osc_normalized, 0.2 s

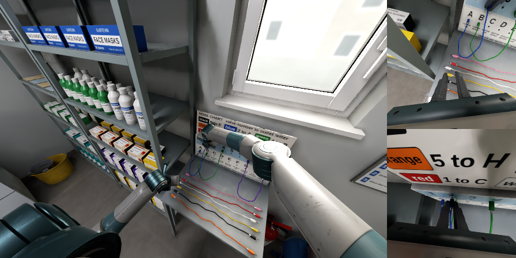R 778 191 1004, 44 13 -89, -13 -97 -21, 12. L 483 288 953, 52 1 -85, 29 -94 17, 24. Base. Camera 134 35 1671, 73 29 -61, 37 -93 0

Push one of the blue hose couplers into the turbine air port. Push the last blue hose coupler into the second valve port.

[0.030, -0.006, 0.001, 0.000, 0.000, 0.000, 1.00, -0.002, 0.000, 0.001, 0.000, 0.000, 0.000, 0.63, 0.000, 0.000, 0.000]
